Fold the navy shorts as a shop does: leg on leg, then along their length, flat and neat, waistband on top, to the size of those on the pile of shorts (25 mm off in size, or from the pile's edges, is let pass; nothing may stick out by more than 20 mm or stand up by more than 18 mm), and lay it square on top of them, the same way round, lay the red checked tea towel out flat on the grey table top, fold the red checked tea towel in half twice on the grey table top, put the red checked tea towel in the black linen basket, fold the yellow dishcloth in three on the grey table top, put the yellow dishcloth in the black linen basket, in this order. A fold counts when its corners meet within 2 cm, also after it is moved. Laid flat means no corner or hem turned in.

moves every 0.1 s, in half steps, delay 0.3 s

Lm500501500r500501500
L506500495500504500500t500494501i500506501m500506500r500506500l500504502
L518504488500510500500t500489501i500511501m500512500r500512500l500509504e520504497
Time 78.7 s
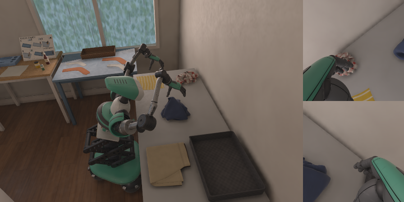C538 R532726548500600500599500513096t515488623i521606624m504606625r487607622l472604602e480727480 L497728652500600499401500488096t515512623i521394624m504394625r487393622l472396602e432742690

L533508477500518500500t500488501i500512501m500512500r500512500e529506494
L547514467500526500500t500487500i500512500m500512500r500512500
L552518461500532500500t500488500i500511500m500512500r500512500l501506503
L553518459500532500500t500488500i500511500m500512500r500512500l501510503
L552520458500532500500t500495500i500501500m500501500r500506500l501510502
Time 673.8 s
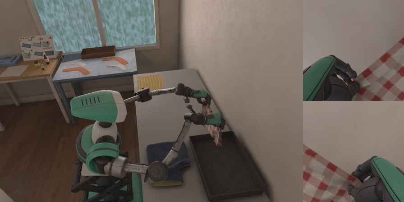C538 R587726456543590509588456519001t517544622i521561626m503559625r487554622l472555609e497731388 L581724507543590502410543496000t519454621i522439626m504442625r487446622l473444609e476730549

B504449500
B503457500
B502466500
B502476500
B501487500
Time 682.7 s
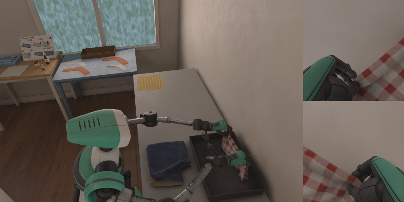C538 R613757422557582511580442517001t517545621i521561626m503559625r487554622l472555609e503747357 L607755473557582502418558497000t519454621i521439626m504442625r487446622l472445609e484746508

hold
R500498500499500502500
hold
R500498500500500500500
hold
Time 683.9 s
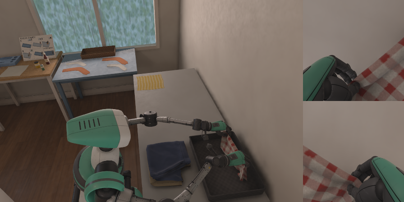C538 R613757421555583511581444518001t517544621i521561626m503559625r487554622l472555609e503747357 L606755473556583502417556497000t519454621i521439626m504442625r487446622l472445609e484746509

R486496500496500519500 L486496500501500520500
R486498500495500521500 L486498500501500520500
R486498500495500521500 L487500498501500520500
R488500499496500519500t502521490 L488500499499500519500
R491500499498500513500 L490500498498500516500
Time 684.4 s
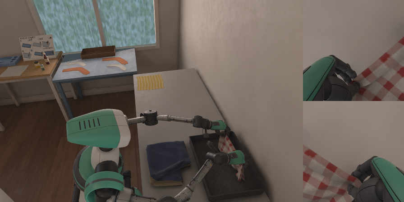C538 R609757421540591509589459519001t517544622i521561626m503559625r487554622l472555609e504743358 L602755472542591502409542497000t519454621i521439626m504442625r487446622l472445609e485742507

R493502500499500509500 L493500500500500510500
R496500499 L496498499
R498498499499500502500
hold
hold
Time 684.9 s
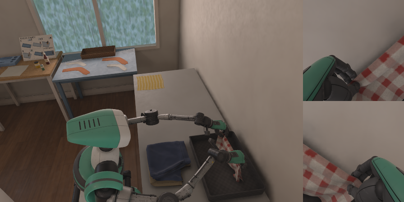C538 R606758421530595507593469520001t517544622i521561626m503559625r487554622l472555609e505740361 L600756472531595501405531497000t519454621i521439626m504442625r487446622l472445609e486739505

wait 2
R496504499 L496506499499498502500
R491514499 L491514499
R487524498499500502500 L488522499
R484530498 L484528498500500503500
R482530497 L481532499
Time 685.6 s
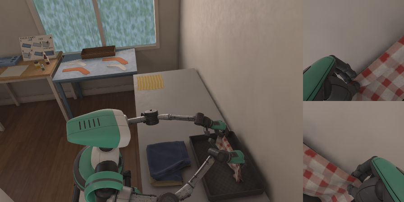C538 R606758421530595507593470521001t517544622i521561626m503559625r487554622l472555609e505740361 L599757472530595501405530496000t519454621i521439626m504442625r487446622l472445609e486740505

R481530499500500503500 L481532499500500503500e490512517
R480530498 L480532498500500503500
R481530499500500503500 L481528499
R484526498 L485524497499500502500
R490518498499500502500e498502489 L488518499499500502500
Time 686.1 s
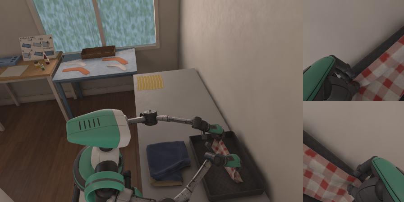C538 R601767420528596506594471521001t517544622i521561626m503559625r487554622l472555609e503746356 L594766471529596501404529496000t519454621i521439626m504442625r487446622l472445609e484744510

R494508498
hold
hold
hold
R497500500 L498500499
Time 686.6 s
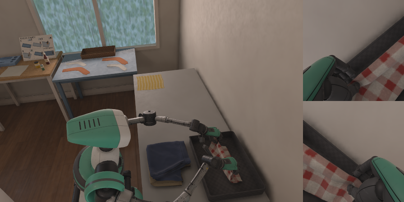C538 R598771420527596506594472521001t517544622i521561626m503559625r487554622l472555609e502748353 L592770471528596501404528496000t519454621i521439626m504442625r487446622l472445609e482747512

R493504500 L494504498500500503500
R488508499500500503500 L487508498
R481514496499502504500 L480514498500500503500
R475518494498502506500 L474518499499500504500
R472520498498500506500 L471520496500500507500
R472520498500500507500 L471518496500500507500
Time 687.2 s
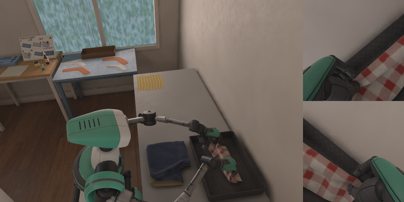C538 R597772420526596506594473521001t517544622i521561626m503559625r487554622l472555609e502748352 L590771470526596501404526496000t519454621i521439626m504442625r487446622l472445609e482747512

R471522496500500507500 L471520496500500507500
R471520496498500506500 L472520498500500507500
R472520498497500508500 L472520498500500507500
R473520496499500509500 L472520498500500507500
R477516498500500507500 L477516498500500507500
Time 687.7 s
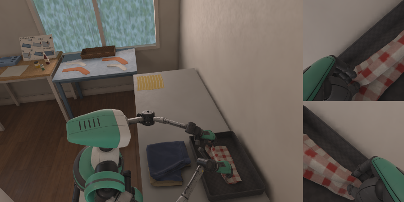C538 R589778419521598505596479520001t517544622i521561626m503559625r487554622l472555609e500751349 L582777469521598501402521496000t519454621i521439626m504442625r487446622l472445609e479751515

R483512500499500504500 L484510498
L491506499500500503500
hold
hold
R498498499 L500498500
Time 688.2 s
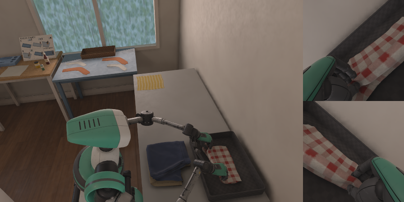C538 R583783418515599503597484520001t517544622i521561626m503559625r487554622l472555609e499753346 L577781469516599501401516496000t519454621i521439626m504442625r487446622l472445609e477753518

hold
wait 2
R497500500499500502500 L496500499
R494500498 L491500499499500502500
R490500498500498503500 L485502497499500504500e497494508
R488502496499498504500 L481502496499502504500
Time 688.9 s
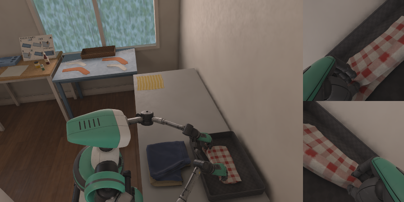C538 R583783418515599503597485520001t517544622i521561626m503559625r487554622l472555609e499753346 L576781469515599501401515496000t519454621i521439626m504442625r487446622l472445609e477753518

R485502497499500504500 L481500496499502504500
R484502498499500504500 L481502496499500504500
R487502498499500504500 L484502498499500504500
R492502497 L488502499
hold
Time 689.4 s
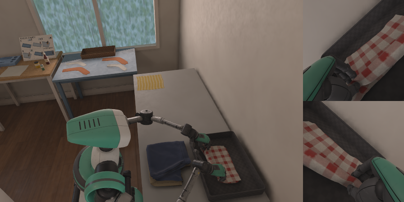C538 R579783417511599503597488521001t517544622i521561626m503559625r487554622l472555609e498754344 L572782468512599500401512496000t519454621i521439626m504442625r487446622l472445609e476752520

L497500500502500501500
hold
L498498499
hold
hold
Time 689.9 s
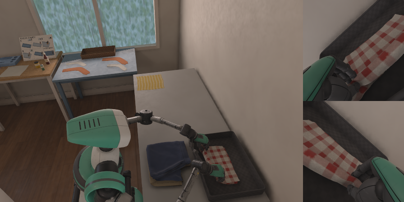C538 R578784417510599502597489521001t517544622i521561626m503559625r487554622l472555609e498754344 L570782468510599500401510497000t519454621i521439626m504442625r487446622l472445609e476752520

R496500499499500502500
R493502500 L500500500
R490506500499500504500
R488508499499500504500 L500502500
R486508500499500504500
R486508500499500504500 L500502500
R488506499499500504500 L498502499501498498500
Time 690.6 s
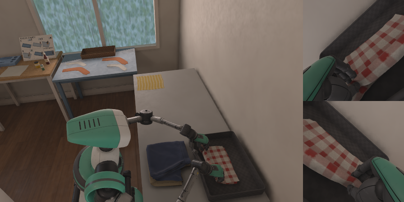C538 R577784417509600502597491521001t517544622i521561626m503559625r487554622l472555609e498754344 L570782468510599500401510497000t519454621i521439626m504442625r487446622l472445609e476752520

R491504499
R496502499499500502500
hold
hold
hold
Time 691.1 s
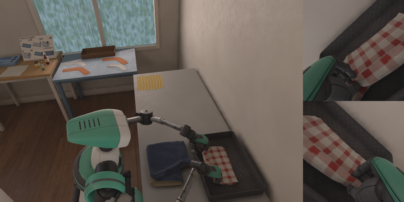C538 R574786416505600501598495521001t517544622i521561626m503558625r487554622l472555609e497755343 L570783467511599501401511496000t519454621i521439626m504442625r487446622l472445609e476753520

L497498500498500503500t500482491
L493496500497502508500t499491496i499513496m500504498r500498499l500497500
L490492500499502509500t497509502i499501499m500496500r501493499l500491500
L487490501500500507500t496520503i500493499m500490500r501487500l500489500
L487488498500500507500t496522503i500491499m500490500r500489500
L487486498500500507500i500492500r500492500l500492500
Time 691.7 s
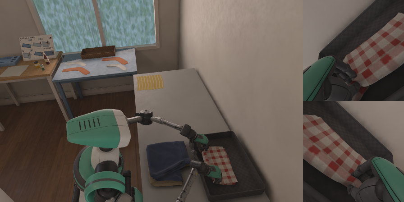C538 R574787416505600501598495521001t517544622i521561626m503558625r487554622l472555609e497755343 L569783467508600500400508496000t519454621i521439626m504442625r487445622l472445609e476753520

L490484498501500506500t500505500m500498500
L491482499t501498500i500502500m500502500r500501500l500498500
L494482498500500503500
L497482500
L500482500
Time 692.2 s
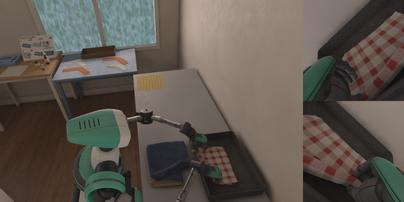C538 R574787416505600501598495521001t517544622i521561626m503558625r487554622l472555609e497755343 L566779467502600500400502496029t515476624i521431625m504431625r488431622l472430609e476751520

L500482500500500497500
L500480500
L500480500500500497500
L502480501
L502482501
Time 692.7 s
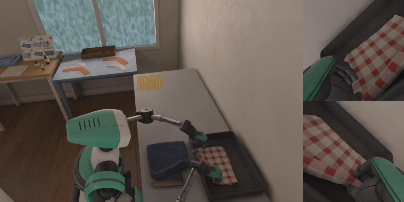C538 R574787416505600501598495521001t517544622i521561626m503558625r487554622l472555609e497755343 L565775467502600500400502497025t515473624i521434625m504433625r488433622l472431609e477749520

L502486501500500497500
L501490498
L500494500
hold
hold
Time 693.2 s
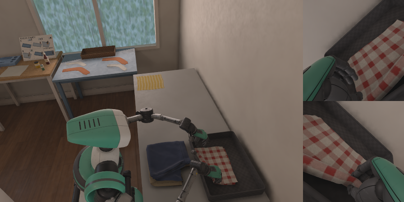C538 R574787416505600501598495521001t517544622i521561626m503558625r487554622l472555609e497755343 L566770467504600499400504496024t515473624i521434625m504433625r488433622l472431609e477748520

hold
L510494507501500496500t500495500i500503500m500504500r500505500l500505500
L521488515500500493500
L534484524501500488500t500495500m500504500r500505500l500505500
L545484530502498484500t500496500i500503500m500504500r500505500l500506500e499490504
L552488534502498480500t500496500m500504500r500505500l500506500
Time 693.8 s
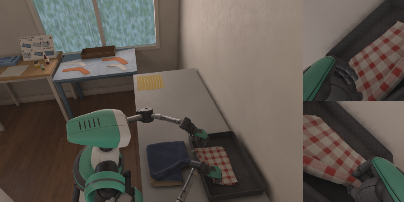C538 R574787416505600501598495521001t517544622i521561626m503558625r487554622l472555609e497755343 L567769468506600500400506497020t515471624i521435625m504436625r488436622l472433609e477747520

L552494534501500478500t500496500i500503500m500504500r500505500l500506500
L552504534501500478500t500496500i500503500m500504500r500505500l500506500
L550512533501500478500t500496500i500503500m500504500r500505500l500506500
L548524529501500481500t500496500i500503500m500505500r500505500
L546528525500500483500t499495500i500503500m500505500
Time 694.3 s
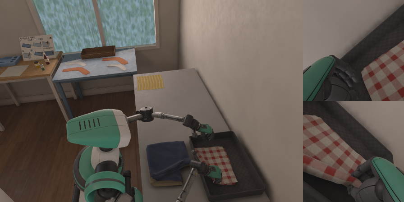C538 R574787416505600501598495521001t517544622i521561626m503558625r487554622l472555609e497755343 L581766476521598501402521496009t515464624i521439625m504442625r488444622l472442609e477747520

L537528521500500486500t499495500i500503500m500505500
L525522513501500488500i500504500m500503500
L511512505t500498500i500504500
L502504501500500497500i500504501
Li500503500
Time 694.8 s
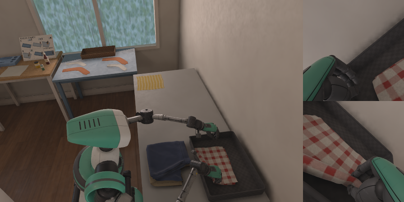C538 R574787416505600501598495521001t517544622i521561626m503558625r487554622l472555609e497755343 L592772483535594501406535496000t515458625i521443625m504448625r488449622l472447609e477750519

Lt501491497i500503498m500503499
Lt502486495i499506497m500504498
Lt503475489i499511495m501507497
Lt504474487i499513494
Lt512479491i500496500m500499500r500498500
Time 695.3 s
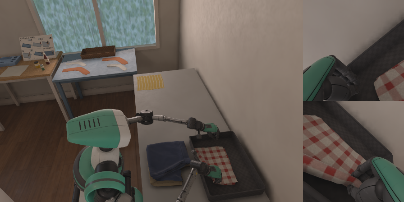C538 R574786416505600501598495521001t517544622i521561626m503558625r487554622l472555609e497755343 L594774484537593502407537496000t515458625i521447626m504449625r488449622l472447609e477752519

Lt529470483i503458501m498473506r498486504l497493501
Lt538464473i507427485m498427499r495447502l489474501
Lt532465466i505430474m500411483r495425488l485453492
Lt515471465i502455474m502433475r497428473l491444479
Lt503480476r500458475l498460478
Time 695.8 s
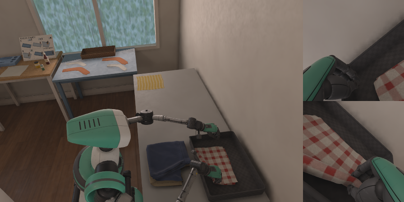C538 R574787416505600501598495521001t517544622i521561626m503558625r487554622l472555609e497755343 L594774484537593502407537496000t535433615i523419628m503434630r486440625l470443610e477752519

Lt501488484i499496496r501484487l501482487
Lt499498498i495511510m500508506r501498498l501493493
Lt499514509i490542525m499546519r501524515l502507505
Lt489530515i492572525m500589500r504575514l507542515
Lt478542509i495571513m502589461r507595477l515574495
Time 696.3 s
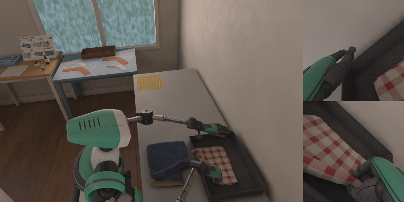C538 R574787416505600501598495521001t517544622i521561626m503558625r487554622l472555609e497755343 L594774484537593502407537496027t558398575i527360601m504352608r483358601l459383590e477752519

Lt469543497i499551499m503553452r506570450l515567466
Lt477531494i501524496m502515469r504526454l519532458
Lt487516497i501509498m500503491l507505476
Lt493506498i501505499m500500494r500500494l501500493
L501500498i500503499l500500497
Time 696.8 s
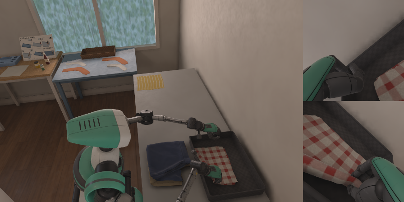C538 R574787416505600501598495521001t517544622i521561626m503558625r487554622l472555609e497755343 L594774484537593502407537496000t531444585i516446626m506456582r490459578l476460576e477752519

L507508493
L514516483t499501498
L521526473500500497500
L526532467501500496500
L529534466501500496500
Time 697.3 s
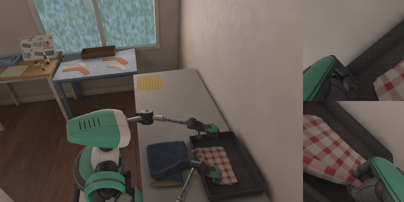C538 R574786416505600501598495521001t517544622i521561626m503558625r487554622l472555609e497755343 L594774484537593502407537496000t521455582i517452625m506456574r490460566l478461560e477752518

L529532466
L522528472500500497500
L515518482
L507508490501500498500
hold
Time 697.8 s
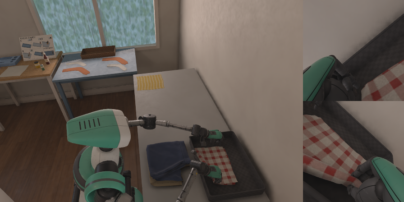C538 R574787416505600501598495521001t517544622i521561626m503558625r487554622l472555609e497755343 L602783476539592501408539496000t521456580i517452625m506456574r490460566l478461560e482754508

hold
hold
L502502501
L504506501
L504508501
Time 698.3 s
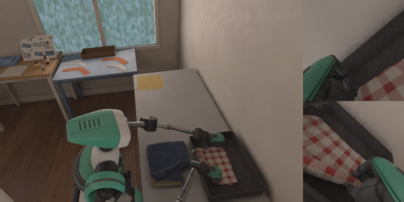C538 R574786416505600501598495521001t517544622i521561626m503558625r487554622l472555609e497755343 L604785473540592502409540496000t521456580i517452625m506456574r490460566l478461560e483754504

L502508501
L500510500
L500510500
L500508500
L500506500
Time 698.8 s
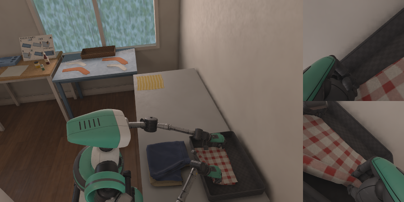C538 R574787416505600501598495521001t517544622i521561626m503558625r487554622l472555609e497755343 L605787473540592502408540496000t521456580i517452625m506456574r490460566l478461560e484755503

L498508499e499498502
L498508499
L499506502
L500508500
L500506500
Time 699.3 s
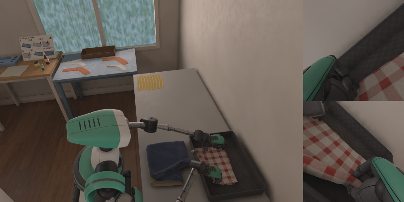C538 R574786416505600501598495521001t517544622i521561626m503558625r487554622l472555609e497755343 L605790473540592502409540496000t521456580i517452625m506456574r490460566l478461560e483755503

L500498500
hold
hold
hold
hold
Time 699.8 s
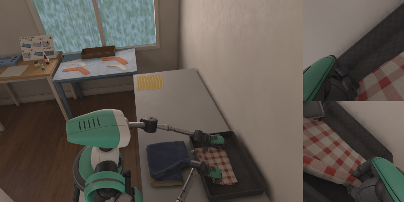C538 R574787416505600501598495521001t517544622i521561626m503558625r487554622l472555609e497755343 L605790473540592502409540496000t521456580i517452625m506456574r490460566l478461560e483755503

hold
hold
L500502500
hold
hold
L500502500
Li500501500
hold
L500504500
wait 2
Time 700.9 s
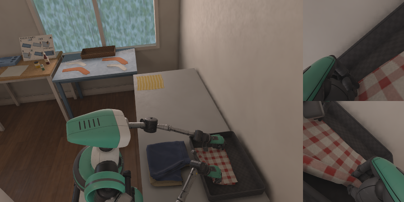C538 R574786416505600501598495521001t517544622i521561626m503558625r487554622l472555609e497755343 L605791473540592502409540496000t521456580i517453624m506456574r490460566l478461560e484755503

L500496500
L504492501i500499500
L509490501
L512492501
L512498501i500498501
L509504501i500498501
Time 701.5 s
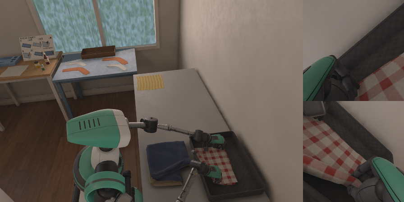C538 R574787416505600501598495521001t517544622i521561626m503558625r487554622l472555609e497755343 L605790473540592502408540496000t521456580i518454624m506456574r490460566l478461560e484755502

L504506501
L502506501
L500504500
hold
Li499499500
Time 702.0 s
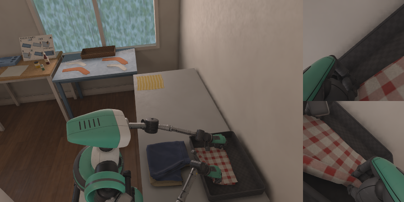C538 R574787416505600501598495521001t517544622i521561626m503558625r487554622l472555609e497755343 L608791474540592502408540496000t521456580i518453624m506456574r490460566l478461560e485754499

hold
hold
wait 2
L500502500i499497501
hold
Li499497501
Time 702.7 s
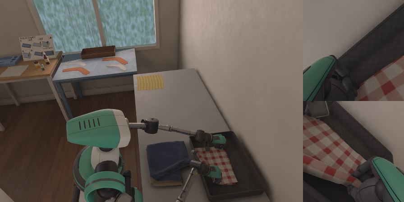C538 R574787416505600501598495521001t517544622i521561626m503558625r487554622l472555609e497755343 L608791474540592502409540496000t521456580i517454624m506456574r490460566l478461560e485754499

hold
hold
L499502502
hold
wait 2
L502502501
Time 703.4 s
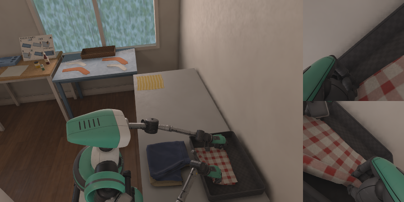C538 R574786416505600501598495521001t517544622i521561626m503558625r487554622l472555609e497755343 L607791474540592502409540496000t521456580i517451625m506456574r490460566l478461560e485754499

Li500501500
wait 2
L497502500
L496502499
L493502500
L493502500
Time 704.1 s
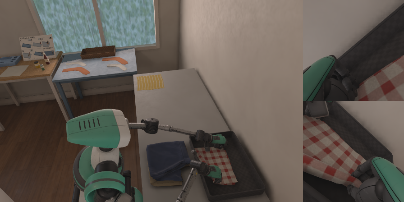C538 R574786416505600501598495521001t517544622i521561626m503558625r487554622l472555609e497755343 L608791474540592502409540496000t521456580i517451625m506456574r490460566l478461560e485754499

L493502500i500502499
hold
L500504500i500502499
Li500503499
L500502500i500504499
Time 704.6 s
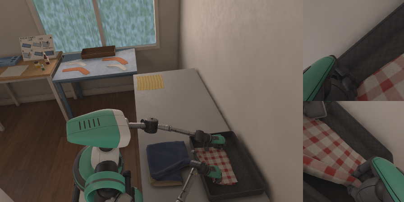C538 R574786416505600501598495521001t517544622i521561626m503558625r487554622l472555609e497755343 L606791473540591502409540496000t521456580i517451625m506456574r490460566l478461560e484755501

hold
Li500502499
L497504500
L496504499i499500500
L493504500i500499500
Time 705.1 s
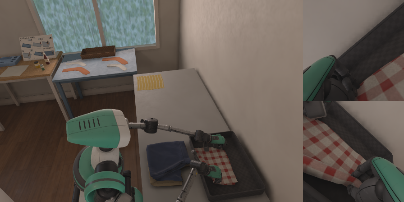C538 R574786416505600501598495521001t517544622i521561626m503558625r487554622l472555609e497755343 L606791473540591502409540496000t521456580i517453624m506456574r490460566l478461560e484755501

L491502499
hold
L498502499i500502500
Li500503499
hold
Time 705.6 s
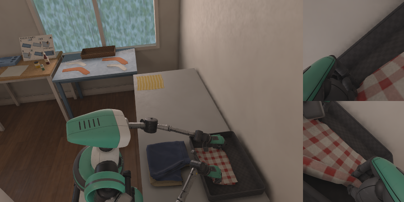C538 R574786416505600501598495521001t517544622i521561626m503558625r487554622l472555609e497755343 L605791473540592502409540496000t521456580i517452624m506456574r490460566l478461560e484756502

Li500501500
hold
Li500499500
hold
L497502500
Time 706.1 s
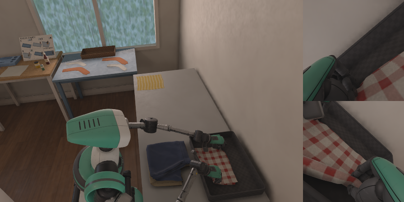C538 R574786416505600501598495521001t517544622i521561626m503558625r487554622l472555609e497755343 L605791473540592502409540496000t521456580i517454624m506456574r490460566l478461560e483756502

L493502500
L493502500
L493502500
hold
hold
